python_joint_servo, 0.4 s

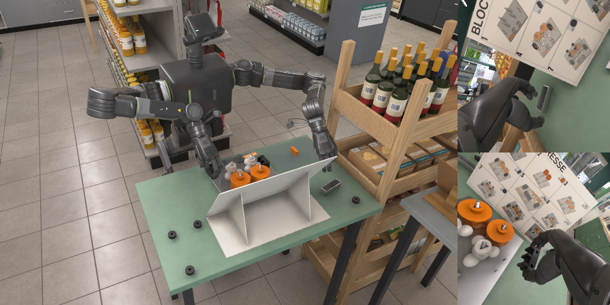R joints 128 41 -118 134 66 -68 93, 404 -121 122, 0 -1 -100, 100 9 0, 52, tips 15 14 125, 24 80 125, 6 82 125, -10 42 61, -21 40 55. L joints 82 58 -73 103 57 -68 16, 566 296 98, 14 29 -95, -91 42 0, 46, tips 15 -16 125, 24 -77 125, 6 -77 125, -10 -40 66, -21 -39 60. Torso joints 259. Base. Camera 1319 -508 992, -70 35 -63, 46 89 -1
right.servo_j([2.240, 0.722, -2.063, 2.339, 1.157, -1.180, 1.618])
right.gripper.move(0.052)
right.move_thumb(0.015, 0.014, 0.125)
right.move_index(0.024, 0.080, 0.125)
right.move_middle(0.006, 0.082, 0.125)
right.move_ring(-0.010, 0.042, 0.061)
right.move_little(-0.021, 0.040, 0.055)
left.servo_j([1.437, 1.004, -1.267, 1.792, 1.002, -1.192, 0.282])
left.gripper.move(0.046)
left.move_thumb(0.015, -0.016, 0.125)
left.move_index(0.024, -0.077, 0.125)
left.move_middle(0.006, -0.077, 0.125)
left.move_ring(-0.010, -0.040, 0.066)
left.move_little(-0.021, -0.039, 0.060)
torso.move(0.259)
base.move(0.000, 0.000, 0.000)

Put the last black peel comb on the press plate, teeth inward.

right.servo_j([2.144, 0.519, -2.049, 2.380, 1.072, -1.294, 1.958])
right.gripper.move(0.036)
right.move_thumb(0.015, 0.020, 0.124)
right.move_index(0.023, 0.078, 0.125)
right.move_middle(0.006, 0.079, 0.125)
right.move_ring(-0.011, 0.042, 0.059)
left.servo_j([1.447, 0.790, -1.279, 1.511, 0.800, -1.418, 0.738])
left.move_index(0.023, -0.078, 0.125)
left.move_little(-0.021, -0.040, 0.059)
